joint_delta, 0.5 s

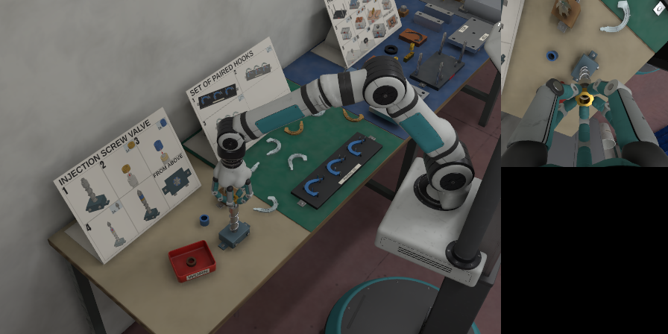R joints -28 32 89 0 59 -120, 578 276 184, 0 0 -100, -85 53 0, 25, tips 0 -20 146, 20 -7 146, 12 17 146, -13 16 146, -20 -6 146. Torso joints 670. Base. Camera -34 1264 1512, 34 -61 -72, -87 -49 0

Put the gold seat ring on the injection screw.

R500513508500477500485t500506497i492503496m496493496r505492496l505503498 B500500500
